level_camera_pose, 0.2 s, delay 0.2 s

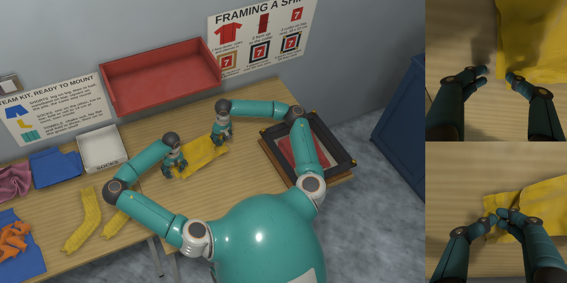R 55 1431 1042, -1 100 -1, -90 -1 -43, 0, tips 0 -5 142, 12 8 144, -12 8 144. L -152 1462 895, 0 100 -1, 91 1 41, 31, tips 0 25 145, 12 -23 147, -12 -24 147. Base. Camera 1491, 1 81 59, 100 -1 0
R514858510499600499410499457000t500500500i500500500m500500500 L462866474500600499591501541031t500500500i500500500m500500500 B500500500

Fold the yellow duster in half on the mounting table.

R514859510499600499410499456000t500516491i500488494m500488495 L463865473500600499586501552030t500499500i500501500m500501500
